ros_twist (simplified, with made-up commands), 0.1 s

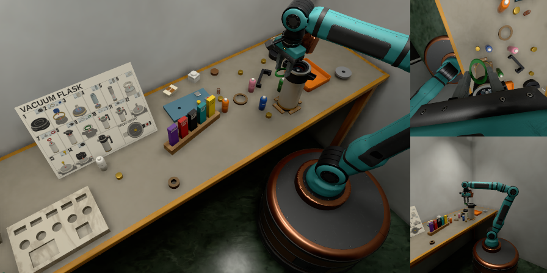R 348 175 257, 0 1 -100, 99 12 0, 38. Camera -294 839 1017, 53 -28 -80, -46 -89 1

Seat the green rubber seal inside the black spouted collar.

twist: {linear: {x: 0.035, y: -0.217, z: 0.012}, angular: {x: 0.00, y: 0.00, z: 0.00}}
gripper: {position: 0.036}
